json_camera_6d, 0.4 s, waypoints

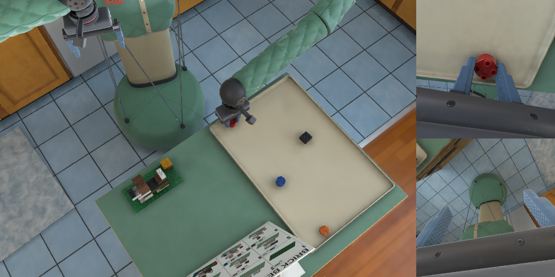R -291 -245 1084, 3 41 91, -97 22 -7, 110. L 85 -62 1458, 3 40 92, -86 48 -18, 31. Camera 1335, -3 -40 -91
{"right": {"position": [-0.291, -0.245, 1.084], "rotation": [0.224, 0.888, -0.403, -0.974, 0.216, -0.067], "gripper": 0.110}, "left": {"position": [0.085, -0.062, 1.458], "rotation": [0.512, 0.782, -0.356, -0.859, 0.479, -0.182], "gripper": 0.031}}

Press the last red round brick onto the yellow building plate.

{"right": {"position": [-0.292, -0.244, 1.084], "rotation": [0.224, 0.890, -0.397, -0.974, 0.216, -0.067], "gripper": 0.110}, "left": {"position": [0.084, -0.068, 1.442], "rotation": [0.518, 0.779, -0.353, -0.855, 0.482, -0.189], "gripper": 0.000}}
